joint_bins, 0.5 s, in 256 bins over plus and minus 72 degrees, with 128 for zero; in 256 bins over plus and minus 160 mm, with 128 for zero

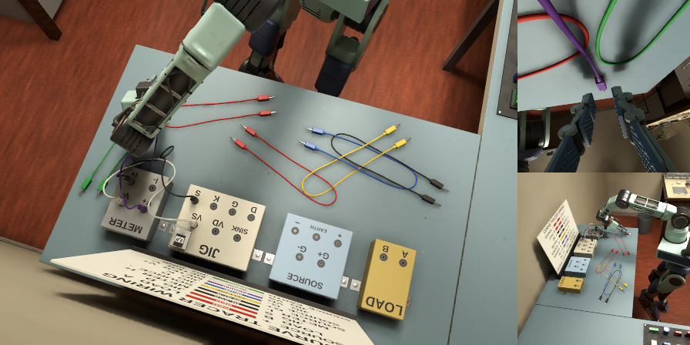R joints -13 72 -30 73 -4 78 -42, 451 -172 840, -62 -46 -64, 60 -80 -1, 26. Torso joints 389. Base. Camera 729 342 1772, -23 -18 -95, -58 81 -1

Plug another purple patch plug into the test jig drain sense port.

129 132 129 125 128 127 129 48 128 128 128 128
